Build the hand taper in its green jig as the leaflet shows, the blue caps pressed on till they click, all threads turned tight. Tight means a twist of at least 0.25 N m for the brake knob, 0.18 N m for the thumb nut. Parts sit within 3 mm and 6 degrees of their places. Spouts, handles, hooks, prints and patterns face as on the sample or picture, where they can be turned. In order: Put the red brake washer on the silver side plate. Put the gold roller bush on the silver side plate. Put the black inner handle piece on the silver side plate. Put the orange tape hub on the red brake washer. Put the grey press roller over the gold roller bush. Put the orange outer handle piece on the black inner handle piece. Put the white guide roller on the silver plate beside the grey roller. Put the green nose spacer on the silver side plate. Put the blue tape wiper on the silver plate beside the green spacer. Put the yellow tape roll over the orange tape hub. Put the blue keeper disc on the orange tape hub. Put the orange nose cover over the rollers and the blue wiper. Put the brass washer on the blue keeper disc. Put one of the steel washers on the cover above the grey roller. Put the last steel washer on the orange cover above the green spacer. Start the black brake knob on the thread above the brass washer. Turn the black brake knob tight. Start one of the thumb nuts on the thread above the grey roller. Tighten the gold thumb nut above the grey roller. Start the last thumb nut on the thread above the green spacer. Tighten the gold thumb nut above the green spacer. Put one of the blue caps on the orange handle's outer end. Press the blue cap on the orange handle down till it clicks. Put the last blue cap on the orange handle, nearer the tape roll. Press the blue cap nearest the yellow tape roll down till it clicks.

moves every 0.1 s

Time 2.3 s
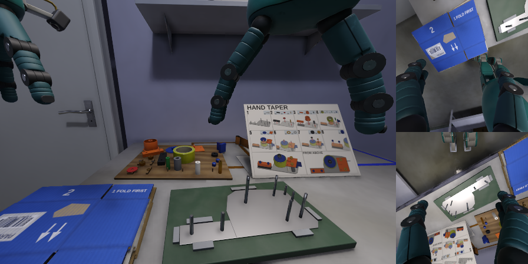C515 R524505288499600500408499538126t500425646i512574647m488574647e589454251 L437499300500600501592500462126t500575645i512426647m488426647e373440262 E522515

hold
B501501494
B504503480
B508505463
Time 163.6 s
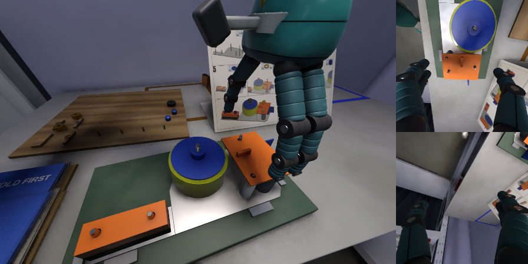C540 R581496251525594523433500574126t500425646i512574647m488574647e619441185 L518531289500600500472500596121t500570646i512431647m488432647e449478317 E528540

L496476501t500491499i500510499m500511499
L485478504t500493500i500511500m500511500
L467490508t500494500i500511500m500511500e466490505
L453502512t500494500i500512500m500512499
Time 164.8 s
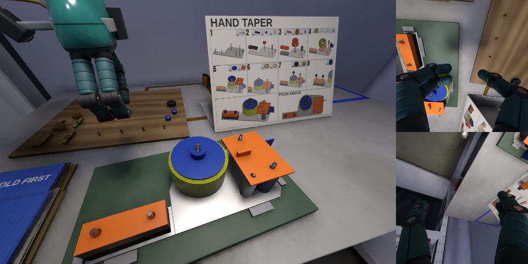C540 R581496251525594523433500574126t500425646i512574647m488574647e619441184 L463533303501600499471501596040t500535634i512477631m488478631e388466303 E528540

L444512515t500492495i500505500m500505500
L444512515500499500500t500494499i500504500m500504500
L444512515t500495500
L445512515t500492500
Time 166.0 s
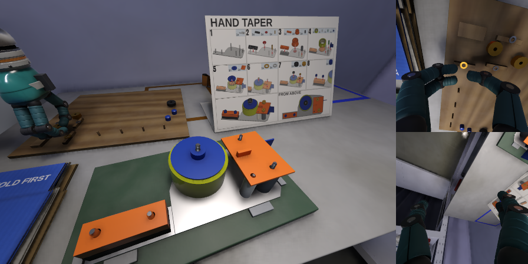C540 R581496251525594523433500574126t500425646i512574647m488574647e619441185 L412556316500600500469500595014t500516630i512485630m488485630e369448279 E528540

hold
hold
hold
hold
L500504502
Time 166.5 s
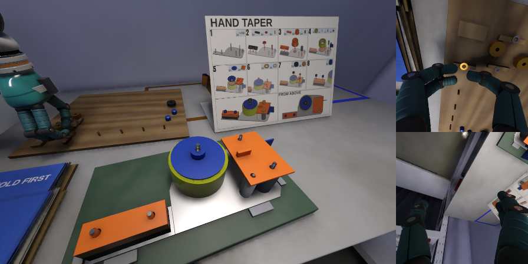C540 R581496251525594523433500574126t500425646i512574647m488574647e619441185 L412557316500600500469500595014t500516630i512485630m488485630e369449280 E528540

L499508504
L499509503
L500508502
L500506500
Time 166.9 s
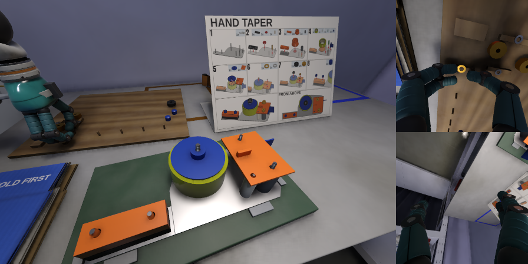C540 R581496251525594523433500574126t500425646i512574647m488574647e619441185 L412560317500600500469500595014t500516630i512485630m488485630e369452281 E528540

L500504500
L500502500
hold
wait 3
L499500500
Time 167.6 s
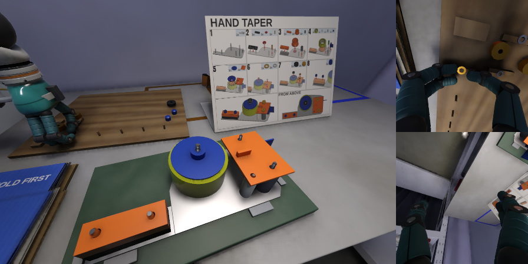C540 R581496251525594523433500574126t500425646i512574647m488574647e619441185 L412561317500600500469500595014t500516630i512485630m488485630e369453281 E528540

hold
hold
hold
L500501500
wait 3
Lt500496500i500504500m500504500
Lt500495500m500505500
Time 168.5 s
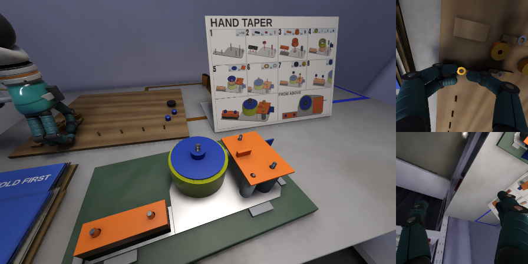C540 R581496251525594523433500574126t500425646i512574647m488574647e619441185 L412561317500600500469500595014t500516629i512485630m488485630e369452281 E528540

Li500505500
Lt500497500i500505500m500505500
Lt500497500i500505500m500505500
Lt500501499i500500499m500501499
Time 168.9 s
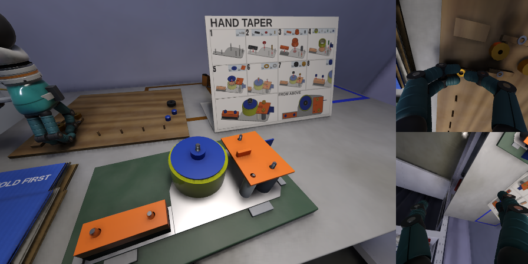C540 R581496251525594523433500574126t500425646i512574647m488574647e619441185 L412561317500600500469500595005t500512630i512490631m488490631e369452281 E528540

Lt500499498i500501498m500501498
L500501500
L500499500t500497499i500502499m500502499
L500496500i500502500
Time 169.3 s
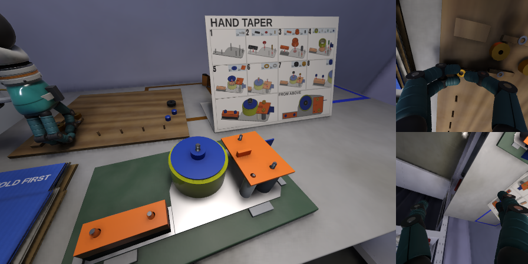C540 R581496251525594523433500574126t500425646i512574647m488574647e619441185 L412561317500600500469500595005t500512629i512489630m488490630e369452281 E528540

L500493500
L500492500
L500493500
hold
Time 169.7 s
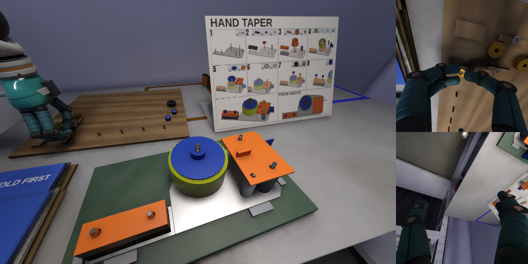C540 R581496251525594523433500574126t500425646i512574647m488574647e619441185 L412558317500600500469500595005t500512629i512489631m488490631e369450280 E528540

L500499500
hold
hold
L500494500
L502488499500502500500
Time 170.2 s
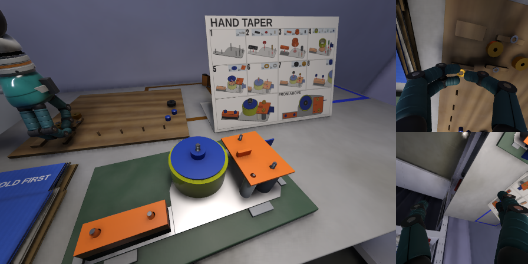C540 R581496251525594523433500574126t500425646i512574647m488574647e619441185 L412557317500600500469500595005t500512629i512489631m488490631e369449280 E528540

L513484495500510500500
L526482491500519500500
L538482487500529500500
L548484484500537500500
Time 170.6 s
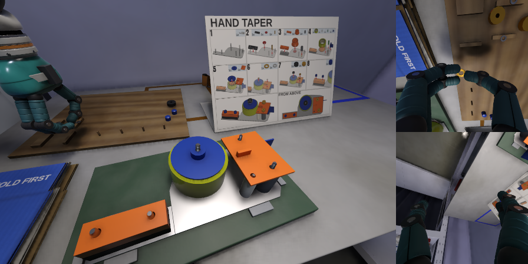C540 R581496251525594523433500574126t500425646i512574647m488574647e619441185 L422550314500600500496500600005t500512629i512489631m488490631e370449281 E528540

Re500500500 L554486482500541500500e511522523
L555486481500542500500e517526529
L556486481500543500500e522529533
L556487481500543500500e530533536
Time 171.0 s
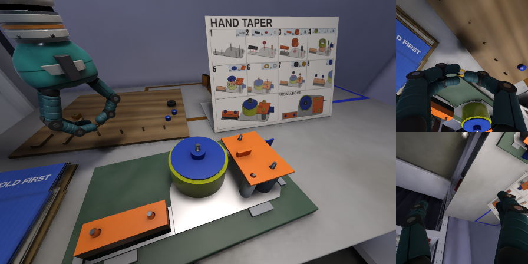C540 R581496251526594523433500574126t500425646i512574647m488574647e619441185 L449543305500600500562500578005t500512629i512489631m488490631e377460293 E528540

L556487482500543499500e539531537
L556487481500542499500e548528537
L556487481500542500500e556523535
L556486481500543500500
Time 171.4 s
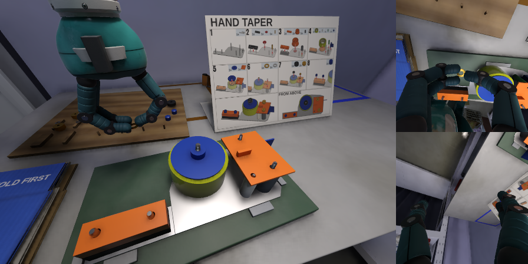C540 R581495251526594523433500574126t500425646i512574647m488574647e619441185 L474537297500600500597500525005t500512629i512489631m488490631e397472309 E528540

L555487482500542500500
L552491482500540500500
L545496485500534499500
L536503488499527499500
